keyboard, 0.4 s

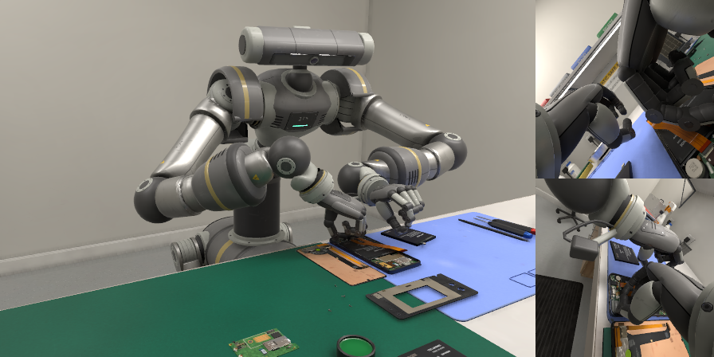R 149 292 737, 9 99 9, 100 -9 0, 0, tips 14 34 90, 16 44 92, 5 36 61, -8 34 54, -18 33 49. L 248 254 691, 35 67 -66, -11 73 68, 2, tips 15 -29 91, 15 -50 91, 5 -37 63, -8 -33 55, -18 -33 50. Camera 298, 0 23 97, 100 0 0

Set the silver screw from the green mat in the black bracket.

R> f1
